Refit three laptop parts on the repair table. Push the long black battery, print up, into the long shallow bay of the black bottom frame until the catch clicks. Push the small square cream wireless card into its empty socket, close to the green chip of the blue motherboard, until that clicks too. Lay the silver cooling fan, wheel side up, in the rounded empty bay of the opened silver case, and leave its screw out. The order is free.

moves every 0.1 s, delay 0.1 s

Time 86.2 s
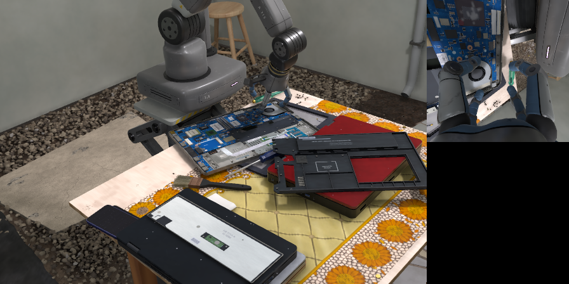C531 R528662571476586546534463586076t500451624i540500624m500541624r450500624e507562573

Rr498500500
Rt500498500
hold
Rt500497499
hold
R499500501
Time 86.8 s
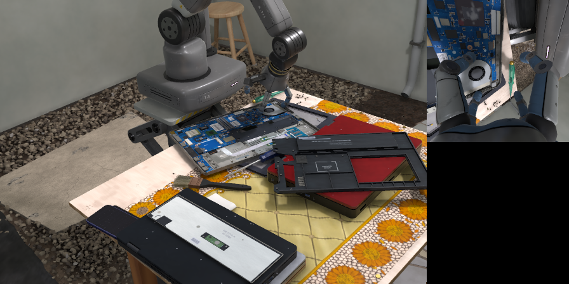C531 R528662571476586546534463587096t500445623i555500623m500555623r445500623e507562573

hold
R498499502
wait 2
R498500501
Rt500500501
hold
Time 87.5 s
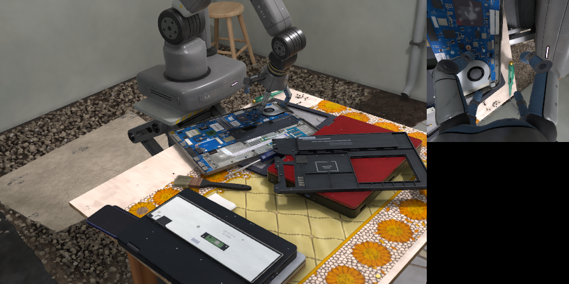C531 R528662571476586545534463587097t500444623i555500623m500555623r445500624e507562573

hold
R499493501
R499485501t500501500
R499479500
R499476500
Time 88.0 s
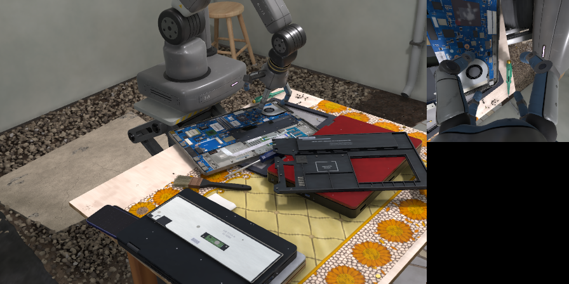C531 R528659571476586546534463587097t500444623i555500623m500555623r445500624e505560574

R499478500
R499483500
R499490500
hold
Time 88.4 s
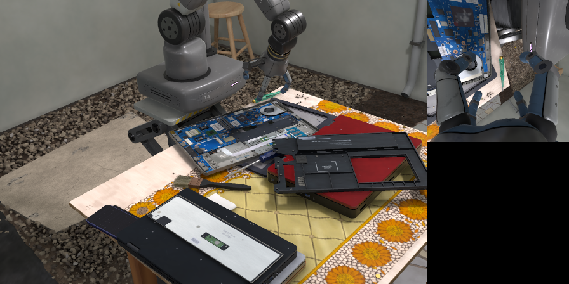C531 R528650571477586546534463587096t500445623i555500623m500555623r445500624e501556577

hold
hold
R500505496502500496500
R502510492503500493500
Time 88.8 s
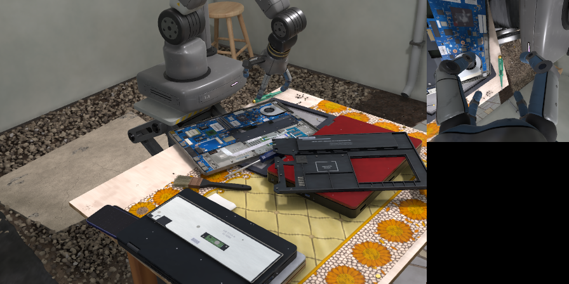C531 R528650571477586546534462586096t500445623i555500623m500555623r445500624e501556578

R502513489504500491500
R502514490504500490500
R501512493503500493500
R500509496502500496500
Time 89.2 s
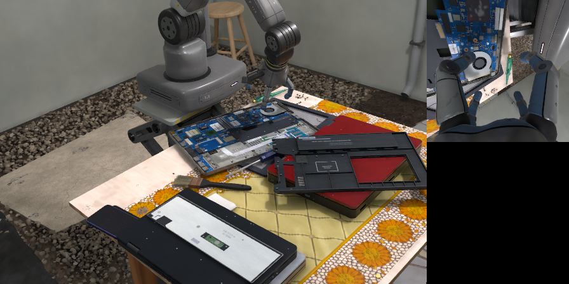C531 R530656567488585552528453584096t500445623i555500623m500555623r445500624e502559572

R500507498
R500507500
R500506501
R499504502
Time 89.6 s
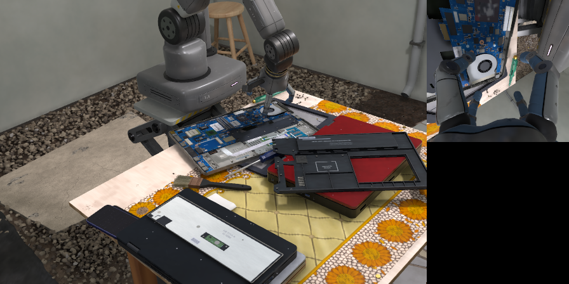C531 R530660566490584553527451583096t500445623i555500623m500555623r445500624e503562569

R500502503
R500500504
R500500504
R500500504t500499500
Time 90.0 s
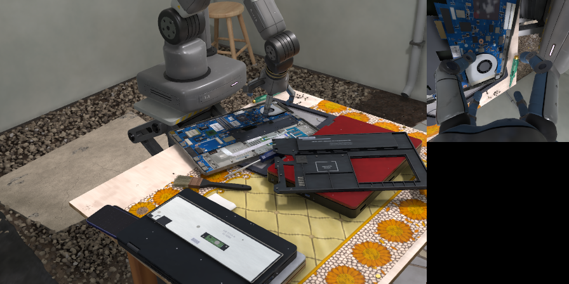C531 R531661568490585552527452583095t500446623i555500623m500555623r445500624e504562570

R499499503
R499499503
Rt500499500
Rt500499500
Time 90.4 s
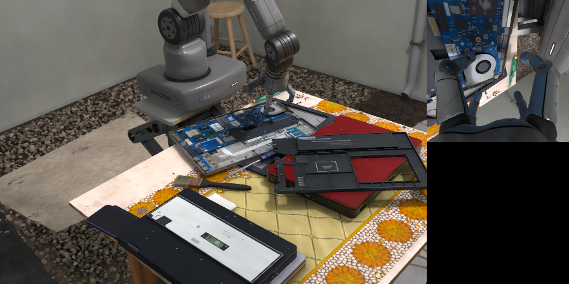C531 R531661569490585552527452583096t500445623i555500623m500555623r445500624e504562570

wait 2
R499496500
R499493499
R499488499
R499485500t500501500
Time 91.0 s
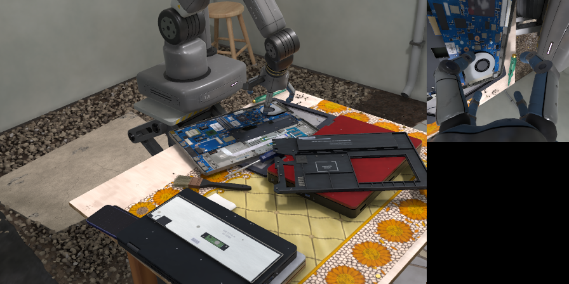C531 R531659568490584553527451583097t500444623i555500623m500555623r445500624e503561571

R499485501
R499488500
R499493500
R499497500
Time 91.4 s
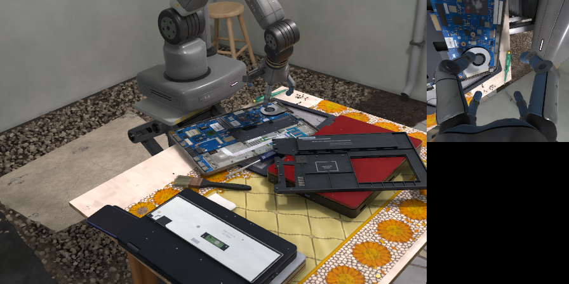C531 R531653568490584553527451583096t500445623i555500623m500555623r445500624e501559573

hold
hold
R499489500498500500500t500488500i512500500m500512500r488500500
R499479501495500499500t500482500i518500500m500518500r482500500
R499470502493500499500t500485500
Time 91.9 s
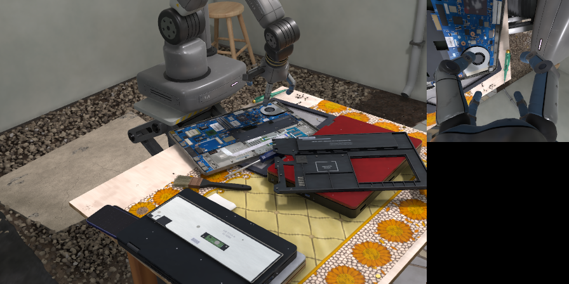C531 R531652568490585552527452584101t500442623i557500623m500557623r443500624e500557574

R499464501492500498500r492500499
R499463501492500498500
R499465501493500499500
R499473501494500499500
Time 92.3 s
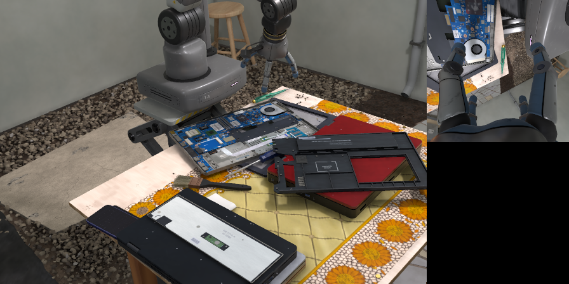C531 R531638569493591541526462589126t500427623i573500623m500573623r427500623e492550584

R499482500496500499500
R499491500
hold
hold
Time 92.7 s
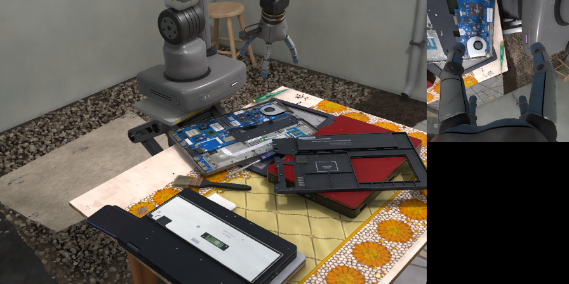C531 R531629569494593535526467591126t500427623i573500623m500573623r427500623e487548588

hold
hold
hold
hold
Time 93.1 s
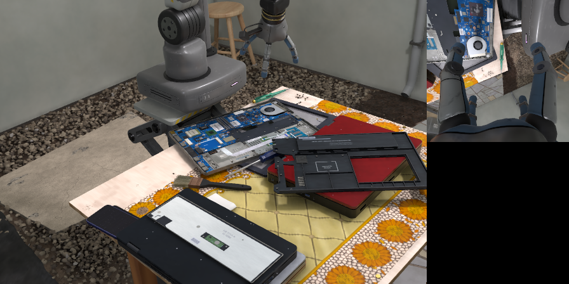C531 R531630569494593536526467591126t500427623i573500623m500573623r427500623e487548588

hold
hold
hold
hold
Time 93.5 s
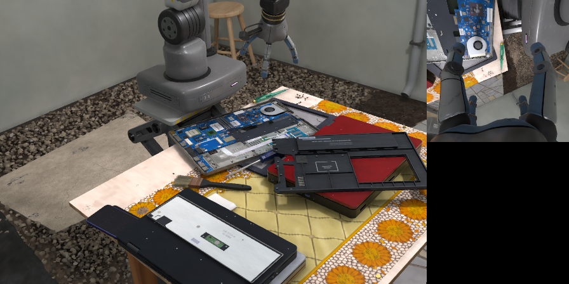C531 R531630569494593536526467591126t500427623i573500623m500573623r427500623e487548588

done
